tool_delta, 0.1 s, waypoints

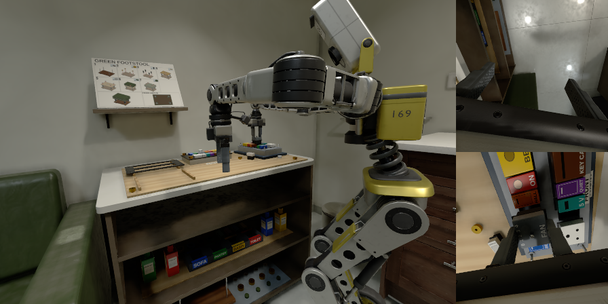R 179 151 1304, 0 100 0, 84 0 54, 43. L -23 149 623, 0 100 0, 18 0 -98, 110. Base. Camera 1075, -1 18 98, 100 4 0

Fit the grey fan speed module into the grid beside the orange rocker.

R500500515500500500490 L500500500500500501500
